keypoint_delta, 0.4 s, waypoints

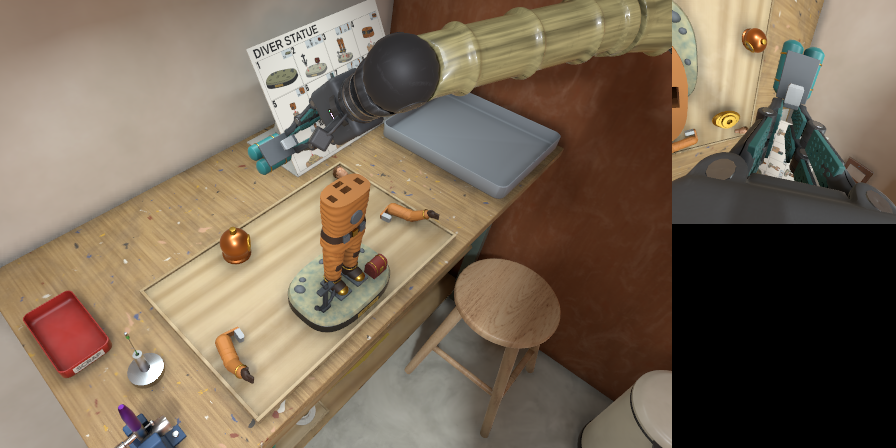R -32 430 601, -50 72 48, -50 -69 52, 15. Base. Camera 725, 2 73 69, 100 -3 0

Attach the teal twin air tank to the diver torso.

R524483471472452540480470506
